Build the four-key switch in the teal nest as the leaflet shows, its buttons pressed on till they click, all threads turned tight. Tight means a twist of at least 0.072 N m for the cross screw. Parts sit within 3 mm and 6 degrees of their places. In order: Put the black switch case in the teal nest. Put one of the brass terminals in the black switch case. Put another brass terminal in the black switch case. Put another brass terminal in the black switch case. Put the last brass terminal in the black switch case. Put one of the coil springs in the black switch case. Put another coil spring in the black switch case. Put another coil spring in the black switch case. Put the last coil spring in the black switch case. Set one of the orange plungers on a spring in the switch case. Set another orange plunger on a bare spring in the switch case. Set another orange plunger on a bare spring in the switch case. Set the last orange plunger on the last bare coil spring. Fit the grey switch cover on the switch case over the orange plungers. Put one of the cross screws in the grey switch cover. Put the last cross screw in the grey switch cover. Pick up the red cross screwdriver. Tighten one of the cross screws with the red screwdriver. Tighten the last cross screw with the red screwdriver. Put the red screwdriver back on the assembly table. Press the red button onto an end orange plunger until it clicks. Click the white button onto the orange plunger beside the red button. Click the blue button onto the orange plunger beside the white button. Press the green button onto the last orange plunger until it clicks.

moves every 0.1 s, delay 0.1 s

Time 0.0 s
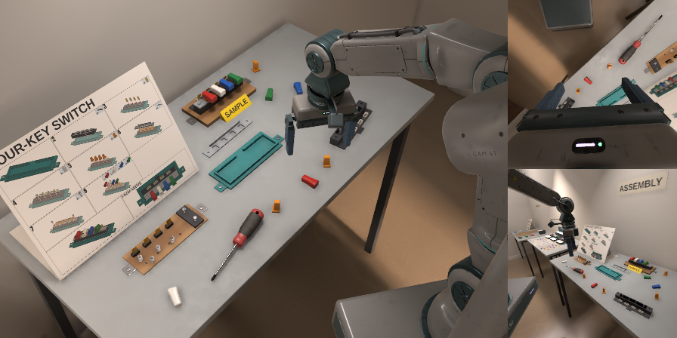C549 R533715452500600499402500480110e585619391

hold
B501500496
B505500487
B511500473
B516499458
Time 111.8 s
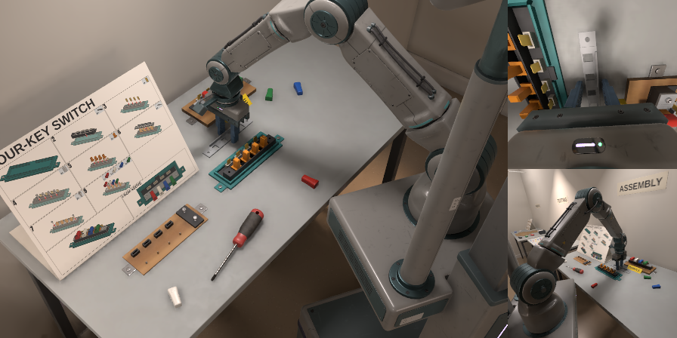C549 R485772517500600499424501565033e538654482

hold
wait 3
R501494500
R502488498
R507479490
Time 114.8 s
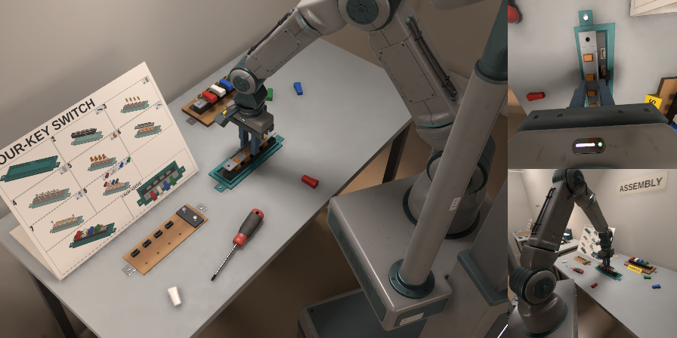C549 R499761494501600499425501566024e550636468

R500506500
R500506500
R501506500
R501506500
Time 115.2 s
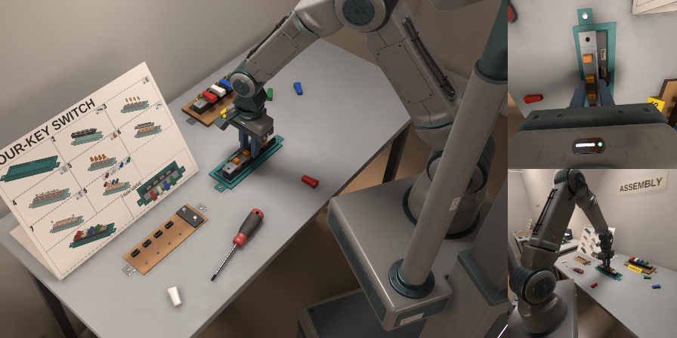C549 R499763494501600499425501566024e548637468

R500505500
R500503500
hold
hold
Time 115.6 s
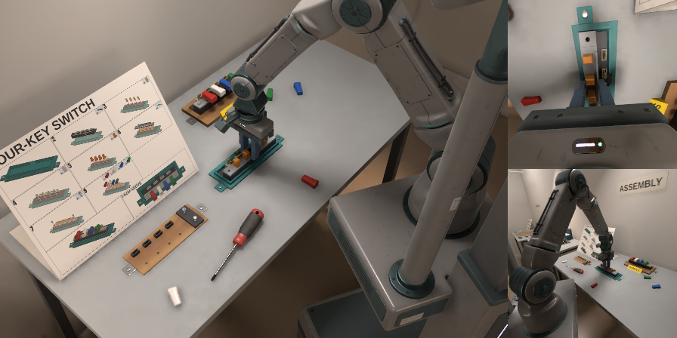C549 R499765494501600499425501566024e547638469

R500500500
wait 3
R500500500500500500510
R500500500500500500506
hold
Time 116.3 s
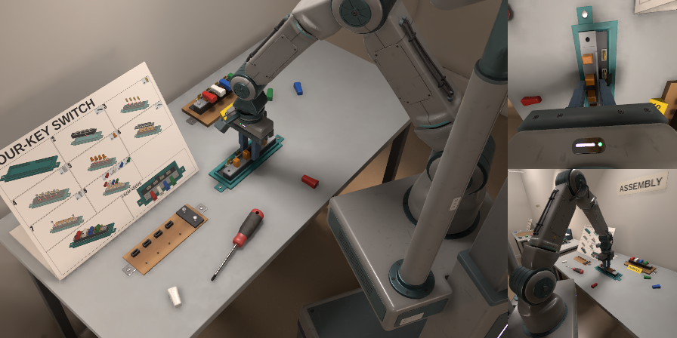C549 R499765494501600499425501566034e547638469

hold
R500499500
R500494500
R499487497
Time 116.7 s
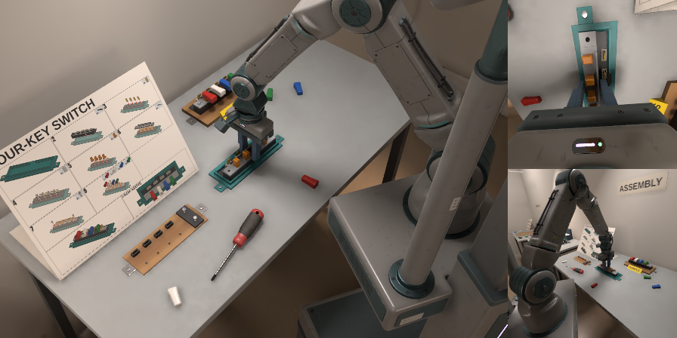C549 R499765494501600499425501566030e547638469

R493479488500497500500
R485477476500493500489
R475482462500488500500
R469489451500485500500
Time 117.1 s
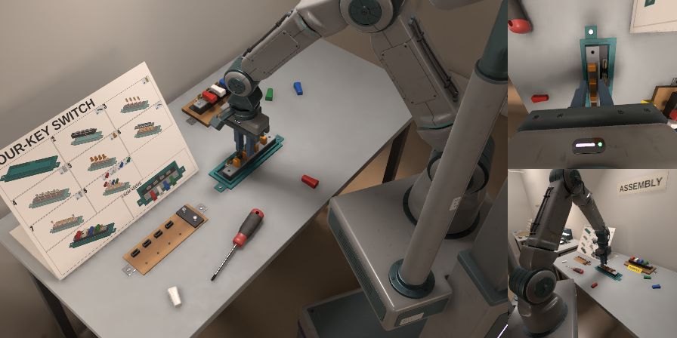C549 R495757488501600499421501562019e550635465

R465495446500482500500
R465497445500481500500
R465499446500480500500
R466499447500482501500
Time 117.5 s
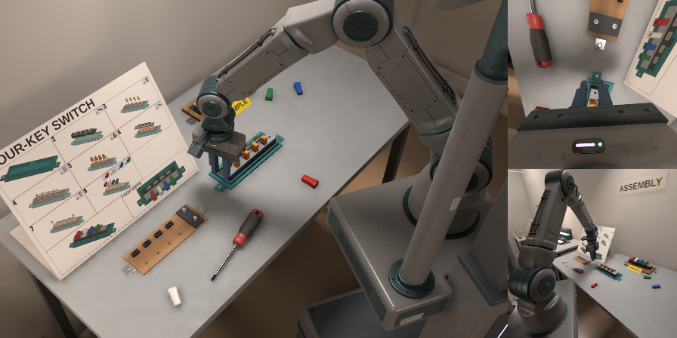C549 R480755467501600499408501540019e545637457

R470503453500486500500
R476506461500490500500
R485509476500494500500
R493509489
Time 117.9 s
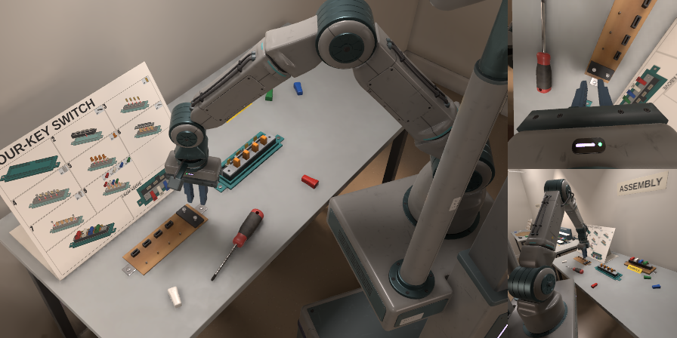C549 R469756449501600500402502521019e537642449

R498506497
hold
hold
hold
hold
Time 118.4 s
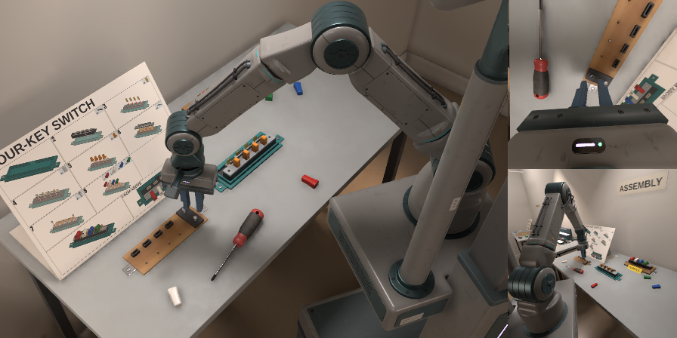C549 R468758447501600499402501521019e535644448

R500502500
R500508500
R500516500
R501520500500499500500
R501520500
